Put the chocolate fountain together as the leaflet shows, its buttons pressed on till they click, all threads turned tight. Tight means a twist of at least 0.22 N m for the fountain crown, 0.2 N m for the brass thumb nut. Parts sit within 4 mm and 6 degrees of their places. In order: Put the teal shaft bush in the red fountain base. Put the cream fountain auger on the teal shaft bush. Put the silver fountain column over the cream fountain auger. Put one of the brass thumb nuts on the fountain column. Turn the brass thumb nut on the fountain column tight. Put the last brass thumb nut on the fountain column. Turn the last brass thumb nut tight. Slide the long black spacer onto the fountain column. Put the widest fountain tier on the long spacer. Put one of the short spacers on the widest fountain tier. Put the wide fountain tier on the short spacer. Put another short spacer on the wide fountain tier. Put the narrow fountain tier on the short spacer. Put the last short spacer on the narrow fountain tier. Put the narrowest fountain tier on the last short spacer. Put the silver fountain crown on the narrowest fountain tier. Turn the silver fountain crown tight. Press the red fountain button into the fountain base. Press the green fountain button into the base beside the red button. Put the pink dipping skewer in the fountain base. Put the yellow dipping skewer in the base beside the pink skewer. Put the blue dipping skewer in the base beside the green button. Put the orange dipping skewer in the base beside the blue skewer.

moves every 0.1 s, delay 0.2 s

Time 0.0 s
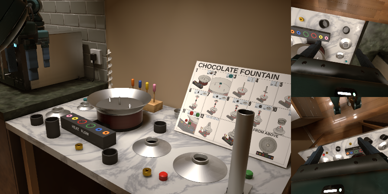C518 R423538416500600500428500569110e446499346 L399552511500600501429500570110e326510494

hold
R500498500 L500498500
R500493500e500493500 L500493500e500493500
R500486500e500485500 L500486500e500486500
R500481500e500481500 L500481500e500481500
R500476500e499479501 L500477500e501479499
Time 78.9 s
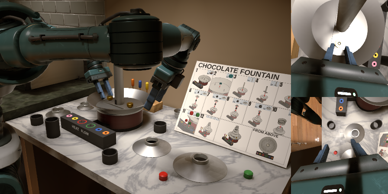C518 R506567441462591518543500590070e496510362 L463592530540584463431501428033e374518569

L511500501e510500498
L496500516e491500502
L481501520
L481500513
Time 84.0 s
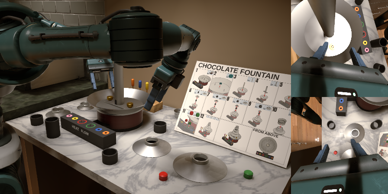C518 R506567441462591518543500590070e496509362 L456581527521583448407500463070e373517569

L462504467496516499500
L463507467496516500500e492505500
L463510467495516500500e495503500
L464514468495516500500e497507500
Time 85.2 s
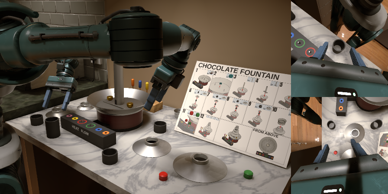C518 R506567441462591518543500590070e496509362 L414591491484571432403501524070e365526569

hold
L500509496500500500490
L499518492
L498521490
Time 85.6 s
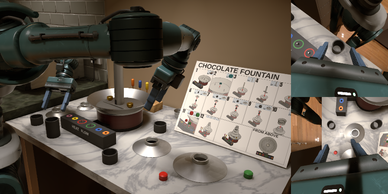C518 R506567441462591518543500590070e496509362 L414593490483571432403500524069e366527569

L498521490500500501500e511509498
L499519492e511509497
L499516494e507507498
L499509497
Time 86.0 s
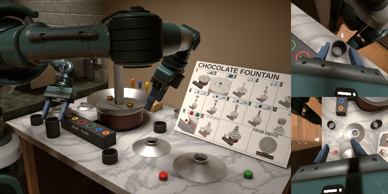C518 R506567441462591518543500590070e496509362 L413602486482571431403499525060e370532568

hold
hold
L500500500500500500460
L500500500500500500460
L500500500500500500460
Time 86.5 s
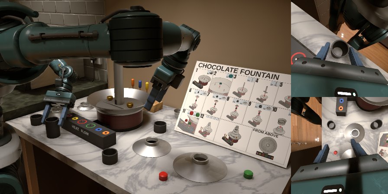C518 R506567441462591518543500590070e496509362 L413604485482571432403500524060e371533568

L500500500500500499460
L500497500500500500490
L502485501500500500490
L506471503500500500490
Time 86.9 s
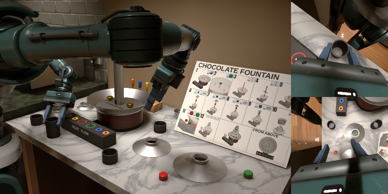C518 R506567441462591518543500590070e496509362 L413604485483571431403500524049e371533568

L513460505500499500500
L520454508499498500500
L523453509499497500500e503477502
L524452509500497500500
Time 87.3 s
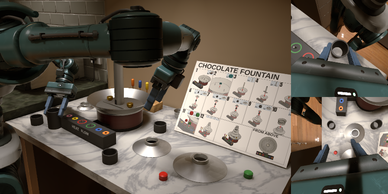C518 R506567441462591518543500590070e496509362 L417590487484571432403500523049e370526569

L525452509500497500500
L525453510499497500500
L525454511499498500500
L526454511500498500500
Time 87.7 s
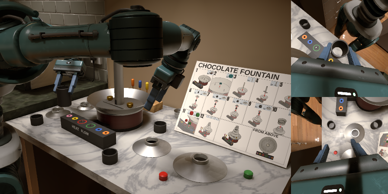C518 R506567441462591518543500590070e496509362 L428569491487571431402500519049e373516569

L527455512500497500500e512480497
L527456513500496500500e512480496
L528457514499497500500e514482495
L529457515499497500500
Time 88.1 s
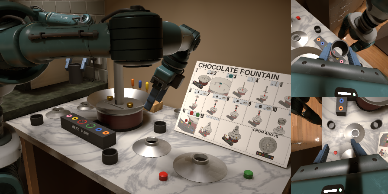C518 R506567441462591518543500590070e496509362 L439548496490571430401500515049e378508568

L530458516500496500500
L531459517500496500500
L533463519499496500500
L536469522499495500500e524485487
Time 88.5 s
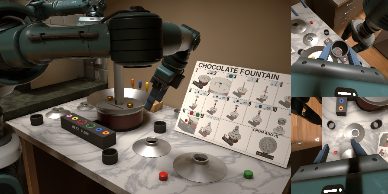C518 R506567441462591518543500590070e496509362 L451532502493570429401500510049e384503565

L538478526500495500500
L538488526501495500500
L529502520501495499500
L518511513
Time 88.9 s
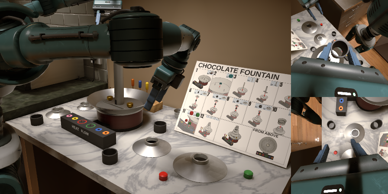C518 R506567441462591518543500590070e496509362 L466518511497570428400499504049e395497559

L508510507501498500500
hold
hold
hold
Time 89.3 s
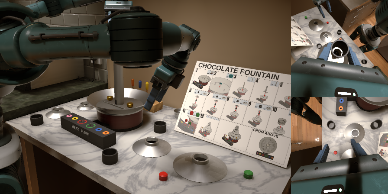C518 R506567441462591518543500590070e496509362 L475520518501570429400500499049e401498556

L499502500500500500508
L498505500
L499506500
L500507500
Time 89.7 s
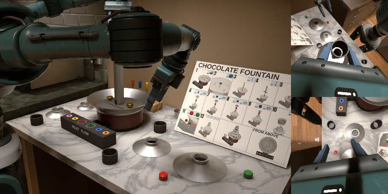C518 R506567441462591518543500590070e496509362 L475520517501571429400500498049e401498557

L500512500
L500519500
L500531500
L500541500499500499500e496516506
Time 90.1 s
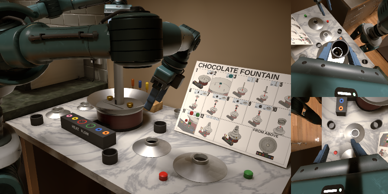C518 R506567441462591518543500590070e496509362 L475525517501571429400500498050e400501558

L499548500
L499550500498500500500
L500552500
L500552500499500500500
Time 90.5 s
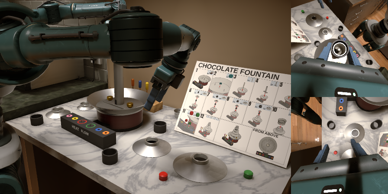C518 R506567441462591518543500590070e496509362 L475543517501570428400500499050e399510560

L500552500498500500500
L500551500e502523498
L500544500e503518497
L500537500500500500500e504518496
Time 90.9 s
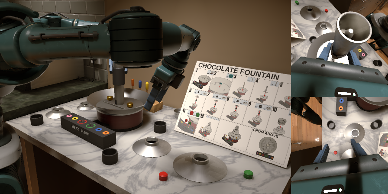C518 R506567441462591518543500590070e496510362 L475567517501567426400500499050e400522560

L500528500e504514496
L500520500
L500510500
hold
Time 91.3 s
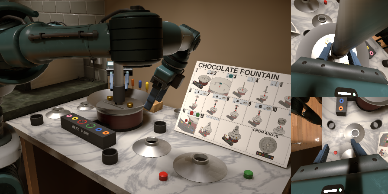C518 R506567441462591518543500590070e496509362 L475582517501567426400500499050e401528558

hold
hold
R510508499500502500500 L500502501500500500520
R521517497500505500500
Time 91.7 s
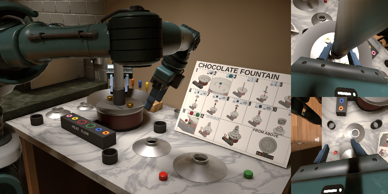C518 R506567441462591518543500590070e496509362 L475583517501567426400501499050e401528558

R529523495500507501500
R534526494501508501500 L500497501
R535528494501509501500 L499487508
R536529494501509501500 L498478516
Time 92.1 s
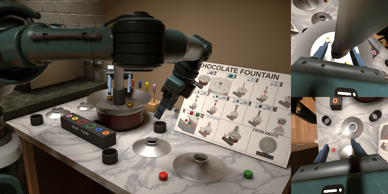C518 R518576439463590522551500586070e498512365 L475583518501567426400501499070e401528558

R536528494500509501500 L495474525502504500500
R535528495500509501500 L490475530504509500500
R534527495501508500500 L483479533505512500500
R531524495501508500500 L476483533506514500500
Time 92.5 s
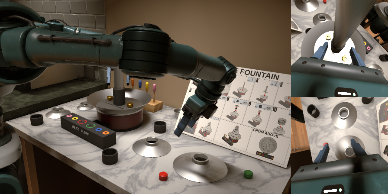C518 R532587437464589527561501579070e500516369 L473574526498569427400501503070e400525559

R523518496501506500500 L470488531507516499500
R516512497500504500500 L465492528507516499500e484486508
R508506499 L461495525507516499500e479487510
L459496523507516498500e474489511
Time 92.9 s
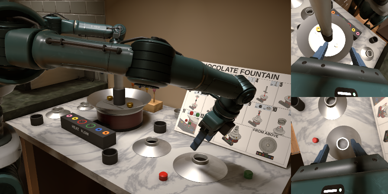C518 R545597434466588532569500572070e503523379 L460567542482576438404501528070e396517562

L460498522506516497500e473491510
L460498522505516497500
L461499522505516498500
L461500522505516497500
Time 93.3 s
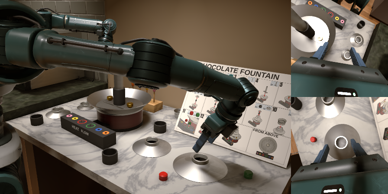C518 R545598434466589532570500572070e503524379 L442566552472583451414501550070e383513567

L462500521505516497500
L463500521505516497500
L466501520504516496500
L470501518503514496500
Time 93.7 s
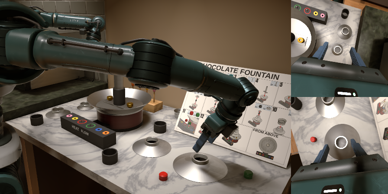C518 R545597434466589532570500572070e503524379 L427566561467587464427500568070e373512569

L476501514503511497500e479496500
L484501509502508498500
L493500504
L498500501
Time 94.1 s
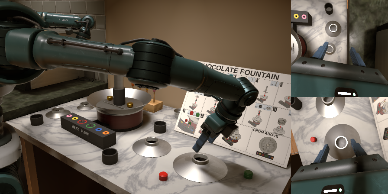C518 R545598434466589532570500572070e503524379 L415566568466591475442500582070e359511569

hold
hold
R499507503501500500491
R498515506
R497520506
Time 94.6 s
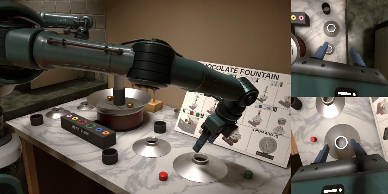C518 R545598434467589532570500572070e503524380 L414566569466591476443500582070e359511569

R496520505
R496517504
R498513503
R499508501
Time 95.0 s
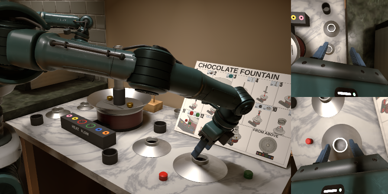C518 R544606437466588533570500572061e503528382 L414566569466591475443500582070e359511569

hold
hold
hold
R500500500500500500460
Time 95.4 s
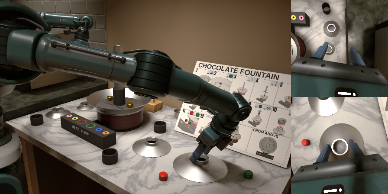C518 R543609437466588533570500572061e503530383 L414566569466591475443500582070e359511569

R500500500500500500460
R500500500500500500460
R500500500500500500490
R499492501500500500490
R497479503500500500490
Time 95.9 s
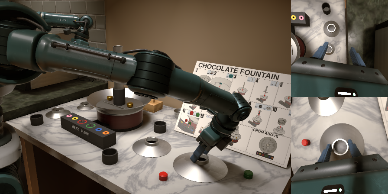C518 R543609437466588533570500572052e503530383 L414566569466591475443500582070e359511569

R492466507
R484459514e498476484
R479457518500501500500e498475485
R478457520e497478487
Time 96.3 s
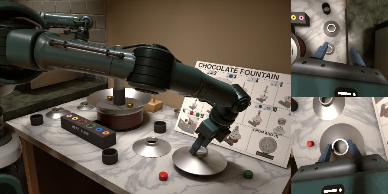C518 R541598440467588533570500572052e503522378 L414566569466591475443500582070e359511569

R478457520e497481492
R477457521500500500500e497481494
R477458521e499483499
R478458522e499482502
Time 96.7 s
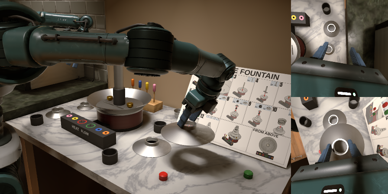C518 R531579449467589533571500571052e501513373 L414566569466591475443500582070e359511569

R477459523e500485505
R477460523500500500500e500484507
R477461524
R475461527
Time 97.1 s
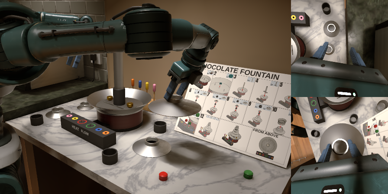C518 R520561458468589533571500571052e501506375 L414566569466591475443500582070e359511569

R475464529501501501500
R475465531
R476467532
R476468533
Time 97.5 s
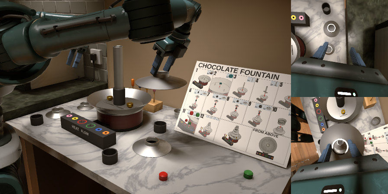C518 R510545471467588534571500570052e502499383 L414566569466591475443500582070e359511569

R475469534501501500500e497479528
R475469535
R474473535500501500500
R473477537
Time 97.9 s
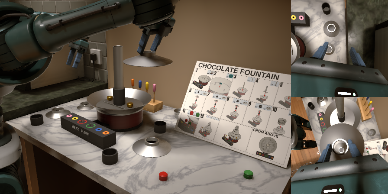C518 R499531486468588534572500570052e501490395 L414566569466591475443500582070e359511569

R472482540
R471487541e489488538
R470493541501499500500e487490539
R470498542501498500500e486495540
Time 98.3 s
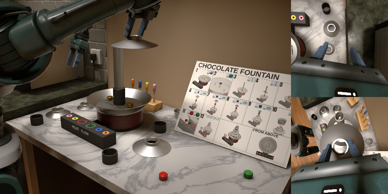C518 R486521503467588534572500569052e497484412 L414566569466591476443500582070e359511569

R474505537500498500500
R481512527
R489517516501499500500
R496519506
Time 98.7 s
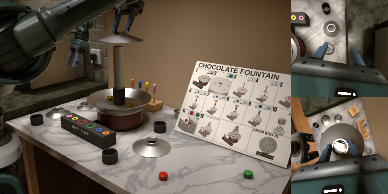C518 R474522520467588533570500571052e492484428 L414566569466591475443500582070e359511569

R499516501
R500508499
hold
hold
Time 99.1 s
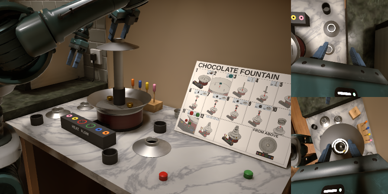C518 R472529523466588533570500572052e493487429 L414566569466591475443500582070e359511569

hold
R500502499499500500508
R500505499
R500507499
R500507500
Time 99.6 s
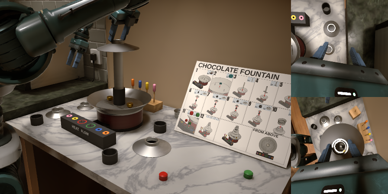C518 R472530522466588533570500571052e493487429 L414566569466591475443500582070e359511569

R500510500
R500515500501500501500
R500526500503500503500
R500536499506500506500e512521491
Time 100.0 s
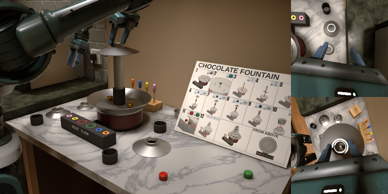C518 R472535522466588533570500572053e494489428 L414566569466591475443500582070e359511569

R501542500508500508500e514529488
R501544500509500509500
R500546499509500509500
R500544499509500509500
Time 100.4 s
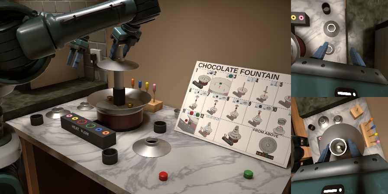C518 R472551522458581541570500572053e500502424 L414566569466591475443500582070e359511569

R500538500507500508500
R499531500505500506500
R499523500503500504500
R500516500
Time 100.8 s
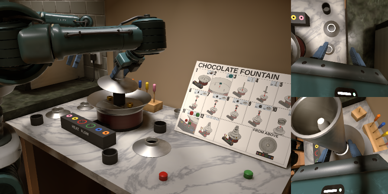C518 R472569522449570550570500572053e503519420 L414566569466591475443500582070e359511569

R500508500
R500504499
hold
hold
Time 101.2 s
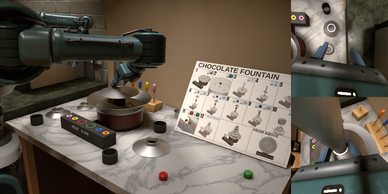C518 R472574522447567552570500571053e503523420 L414566569466591476443500582070e359511569

R500503499499500499515
hold
R500502500500500500500
hold
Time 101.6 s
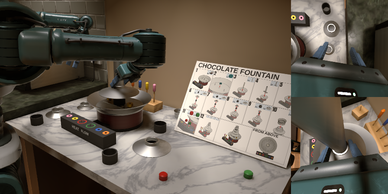C518 R472575522447567552570500571064e503523420 L414566569466591475443500582070e359511569

hold
hold
R503493496
R509482491
R512480481
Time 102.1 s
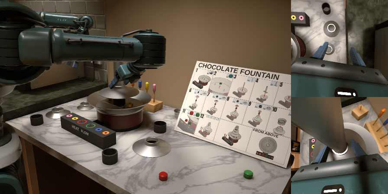C518 R472575522447567552570500571068e503522419 L414566569466591475443500582070e359511569

R511488468499499499500e507487470
R509498458498498498500
R507507452497498498500
R504513449497498498500
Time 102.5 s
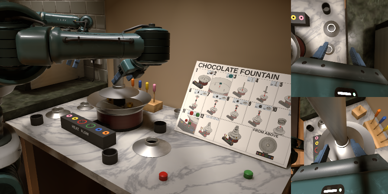C518 R477568511448568551570499572068e505518406 L414566569466591475443500582070e359511569

R502517449497498497500
R501519451497497497500
R499521452496495496500
R496523452496494496500e494499467
